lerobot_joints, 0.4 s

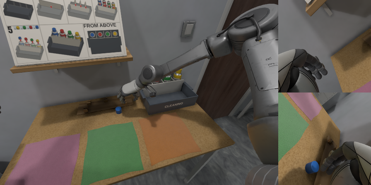R joints 106 58 -124 103 -44 11 118, 622 -94 106, 33 -5 -94, 14 99 0, 46, tips 14 21 134, 25 82 136, 7 84 135, -12 84 131. L joints 106 105 -92 123 -101 71 -131, 489 397 249, -3 14 -99, -99 -15 1, 69, tips 12 -8 134, 25 -93 135, 6 -93 135, -11 -94 131. Torso joints 605. Base. Head -15 38. Camera 138 -22 546, 76 -20 -62, -26 -97 0
{"right_j1.pos": 106.3, "right_j2.pos": 57.5, "right_j3.pos": -124.3, "right_j4.pos": 102.6, "right_j5.pos": -43.8, "right_j6.pos": 10.8, "right_j7.pos": 117.7, "right_grip.pos": 44, "right_thumb_x.pos": 13.7, "right_thumb_y.pos": 20.8, "right_thumb_z.pos": 133.8, "right_index_x.pos": 25.0, "right_index_y.pos": 82.1, "right_index_z.pos": 135.6, "right_middle_x.pos": 6.9, "right_middle_y.pos": 84.0, "right_middle_z.pos": 134.9, "right_ring_x.pos": -11.5, "right_ring_y.pos": 84.0, "right_ring_z.pos": 131.0, "left_j1.pos": 106.3, "left_j2.pos": 105.0, "left_j3.pos": -92.2, "left_j4.pos": 123.5, "left_j5.pos": -100.5, "left_j6.pos": 71.4, "left_j7.pos": -131.0, "left_grip.pos": 66, "left_thumb_x.pos": 11.6, "left_thumb_y.pos": -8.2, "left_thumb_z.pos": 134.0, "left_index_x.pos": 24.6, "left_index_y.pos": -93.1, "left_index_z.pos": 135.0, "left_middle_x.pos": 6.3, "left_middle_y.pos": -93.5, "left_middle_z.pos": 135.3, "left_ring_x.pos": -11.2, "left_ring_y.pos": -93.7, "left_ring_z.pos": 131.1, "t1.pos": 604.8, "forward.pos": 0.0, "left.pos": 0.0, "turn_left.pos": 0.0, "pan.pos": -15.0, "tilt.pos": 38.0}

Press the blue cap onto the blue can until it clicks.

{"right_j1.pos": 104.3, "right_j2.pos": 47.5, "right_j3.pos": -125.3, "right_j4.pos": 97.5, "right_j5.pos": -42.4, "right_j6.pos": 5.5, "right_j7.pos": 119.5, "right_grip.pos": 46, "right_thumb_x.pos": 13.7, "right_thumb_y.pos": 18.9, "right_thumb_z.pos": 133.8, "right_index_x.pos": 24.9, "right_index_y.pos": 82.0, "right_index_z.pos": 135.4, "right_middle_x.pos": 6.9, "right_middle_y.pos": 82.8, "right_middle_z.pos": 135.0, "right_ring_x.pos": -11.6, "right_ring_y.pos": 83.8, "right_ring_z.pos": 130.9, "left_j1.pos": 106.3, "left_j2.pos": 105.0, "left_j3.pos": -92.2, "left_j4.pos": 123.5, "left_j5.pos": -100.5, "left_j6.pos": 71.4, "left_j7.pos": -131.0, "left_grip.pos": 67, "left_thumb_x.pos": 11.9, "left_thumb_y.pos": -7.7, "left_thumb_z.pos": 134.0, "left_index_x.pos": 24.6, "left_index_y.pos": -93.0, "left_index_z.pos": 135.0, "left_middle_x.pos": 6.3, "left_middle_y.pos": -93.0, "left_middle_z.pos": 135.4, "left_ring_x.pos": -11.1, "left_ring_y.pos": -93.6, "left_ring_z.pos": 131.1, "t1.pos": 604.8, "forward.pos": 0.0, "left.pos": -0.2, "turn_left.pos": 0.0, "pan.pos": -15.0, "tilt.pos": 38.0}
